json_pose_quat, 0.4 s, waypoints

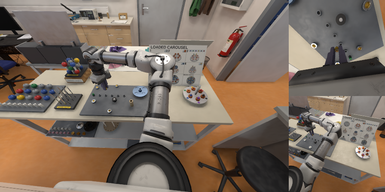R 700 307 92, 0 0 -100, -95 31 0, 13. Base. Camera 248 6 545, 66 5 -75, 8 -100 0
{"arm": {"position": [0.700, 0.307, 0.092], "rotation": [0.003, -0.587, 0.810, 0.000], "gripper": 0.013}, "base": [0.000, 0.000, 0.000]}

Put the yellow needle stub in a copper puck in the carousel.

{"arm": {"position": [0.724, 0.156, 0.096], "rotation": [0.001, -0.587, 0.810, 0.000], "gripper": 0.000}}
